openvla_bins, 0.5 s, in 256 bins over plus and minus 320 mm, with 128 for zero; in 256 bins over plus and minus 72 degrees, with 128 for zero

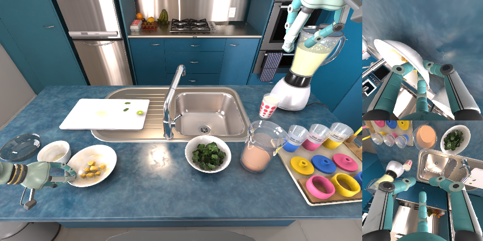R 262 -182 391, 13 43 89, -94 -23 25, 33, tips 0 -25 147, 21 12 146, -21 12 146. L -416 214 659, 52 31 80, -62 77 10, 0, tips 0 7 146, 5 -6 145, -5 -6 146. Base. Head 0 43. Camera 642, 0 -73 -68

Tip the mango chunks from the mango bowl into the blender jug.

128 128 128 128 128 128 60 128 128 128 128 128 128 128 128 128 130 111 114 133 133 123 98 128 128 128 128 128 128 128 128 128 128 128 128 128 128
